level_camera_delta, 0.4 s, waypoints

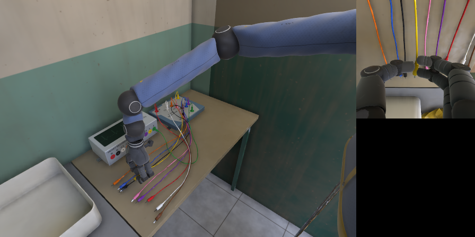R -187 721 544, -6 100 -7, 72 -1 -70, 3, tips 0 -13 158, 15 11 159, -15 13 161. Base. Camera 778, -1 60 80, 100 2 0

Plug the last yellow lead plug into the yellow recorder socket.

R525474586501550497497t500510494i500495497m500489495 B500500500
